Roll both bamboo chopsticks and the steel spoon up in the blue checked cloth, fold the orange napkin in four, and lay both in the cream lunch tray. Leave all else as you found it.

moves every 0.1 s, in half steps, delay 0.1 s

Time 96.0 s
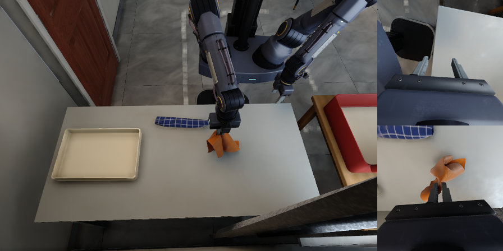C561 R533696357500600500600500508010e512606426 L613722423499600500509500400059e644594440

B518431493
B519429492
B519427492
B520426492
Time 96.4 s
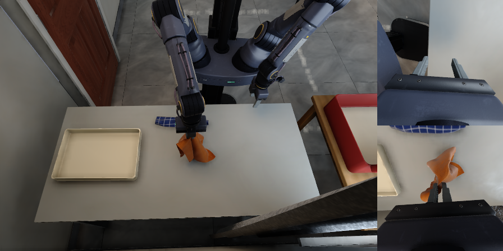C561 R501696353500600500600500506010e482606422 L583722416499600500507500400059e615594433

B519429492
L503500503500498500500 B518431492
B517433493
B517438494
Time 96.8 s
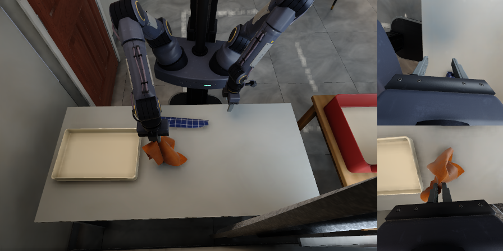C561 R467696349500600500600500503010e449606418 L550722410500600500505500400059e582594426

B516442494
B514447494
B512454495
R504496504499498501500 B511460495
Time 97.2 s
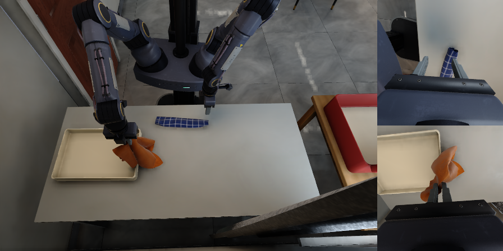C561 R439697346500600500600500502010e423606416 L524722406500600500503500400059e556594421

R501498501 B509467496
B507475497
B504483499
B502491499
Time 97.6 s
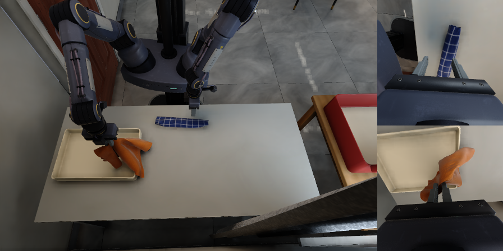C561 R423696345500600500600500501010e408606415 L508722404500600500502500400059e541594419

hold
hold
hold
hold
